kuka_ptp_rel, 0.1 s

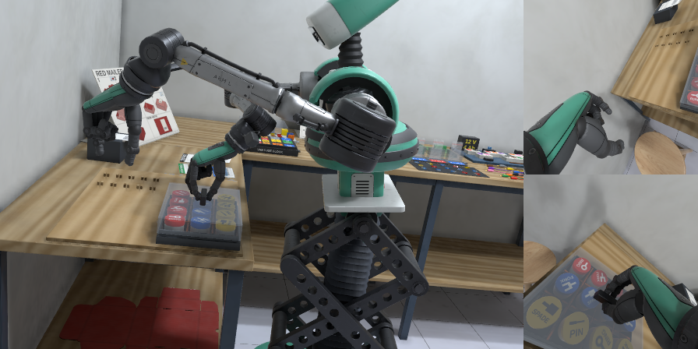R joints 92 -2 -95 108 44 -95 101, 362 167 891, 4 0 -100, 99 16 4, 9, tips 15 34 124, 23 57 125, 6 58 125, -10 43 56, -22 41 51. L joints 76 92 -51 96 105 -71 -21, 478 459 1047, 1 0 -100, -91 42 -1, 36, tips 15 -11 124, 15 -82 126, 7 -43 74, -9 -40 66, -21 -39 59. Torso joints 220. Camera 169 1317 1298, 5 -96 -28, -99 -9 13

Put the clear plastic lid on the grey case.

R: PTP_REL {A1 -0.12, A2 0.03, A3 -0.15, A4 -0.04, A5 -0.16, A6 0.12, A7 0.04}
R: GRIP(0.0)
L: GRIP(36.6)
